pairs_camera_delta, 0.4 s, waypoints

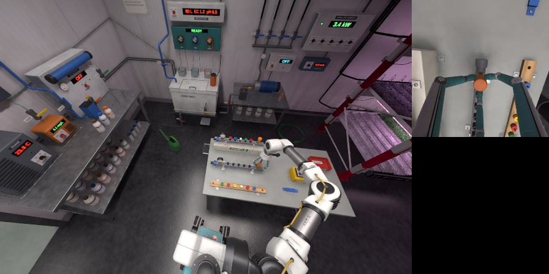R 432 228 1110, 1 60 80, -54 68 -50, 24, tips 0 -18 199, 16 8 199, -18 8 199. Base. Camera 1120, -1 -60 -80

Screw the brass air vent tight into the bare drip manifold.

position x=-2 y=+2 z=-2 rotation rx=+0.3 ry=+32.9 rz=+43.5 grip=-15 thumb thumb_x=+0 thumb_y=+15 thumb_z=-5 index index_x=-18 index_y=-5 index_z=-6 middle middle_x=+17 middle_y=-9 middle_z=-6 | base forward=+0 left=+0 turn_left=+0.0
